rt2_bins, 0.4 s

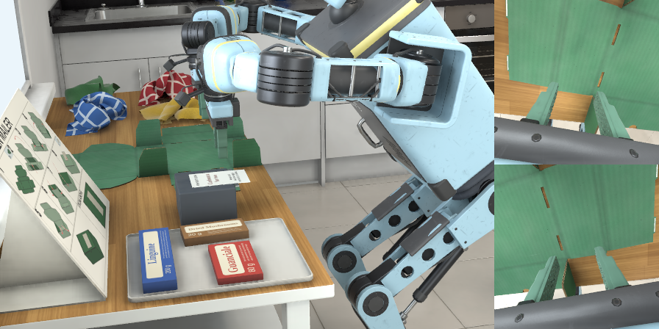R 472 -249 70, 0 10 -100, -1 -100 -10, 50. L 473 72 69, 0 -9 -100, -1 -100 9, 50. Base. Camera 668 1635 570, -15 -93 -33, -98 18 -5

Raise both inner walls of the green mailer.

0 155 63 124 128 128 128 138 156 194 124 128 128 128 137 128 128 128
